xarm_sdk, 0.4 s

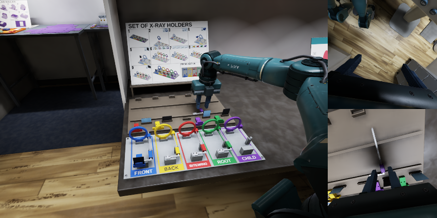R 526 -472 48, 1 0 -100, -35 -94 -1, 30. L 285 379 242, 0 0 -100, 0 100 0, 110. Base. Head -29 37. Camera 105 -42 463, 70 -39 -60, -48 -87 0
right.set_servo_cartesian([525.7, -472.4, 47.5, -179.7, -0.3, -20.5])
right.set_gripper_position(231)
left.set_servo_cartesian([284.5, 379.0, 242.3, -180.0, 0.0, -179.9])
left.set_gripper_position(850)
base.move(0.0, 0.0, 0.0)
head.move(-29.0, 37.1)

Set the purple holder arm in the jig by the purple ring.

right.set_servo_cartesian([525.7, -472.4, 33.0, -179.8, -0.4, -20.6])
left.set_servo_cartesian([284.5, 378.9, 242.3, -180.0, 0.0, -179.9])
base.move(0.1, -0.1, 0.0)
head.move(-28.9, 37.1)
